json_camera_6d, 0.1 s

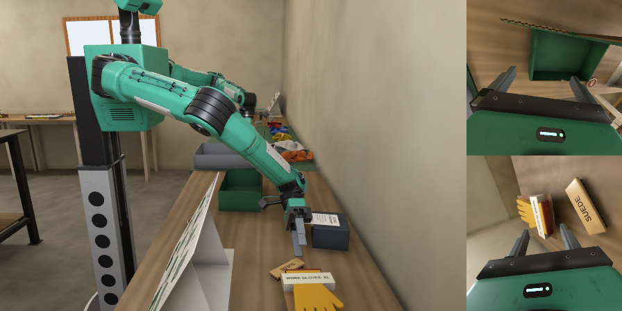R 180 246 839, 1 78 -63, 1 63 78, 63. L 63 -52 1463, -1 100 3, -11 3 -99, 110. Base. Camera 569, -2 -96 -28
{"right": {"position": [0.180, 0.246, 0.839], "rotation": [-1.000, 0.019, 0.003, 0.014, 0.630, 0.776], "gripper": 0.063}, "left": {"position": [0.063, -0.052, 1.463], "rotation": [0.994, 0.016, -0.112, -0.113, 0.029, -0.993], "gripper": 0.110}, "base": [0.000, 0.000, 0.000]}

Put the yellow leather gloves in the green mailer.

{"right": {"position": [0.182, 0.271, 0.818], "rotation": [-1.000, 0.019, 0.002, 0.014, 0.631, 0.776], "gripper": 0.063}, "left": {"position": [0.063, -0.052, 1.463], "rotation": [0.994, 0.016, -0.112, -0.113, 0.028, -0.993], "gripper": 0.110}, "base": [0.000, 0.000, -0.001]}
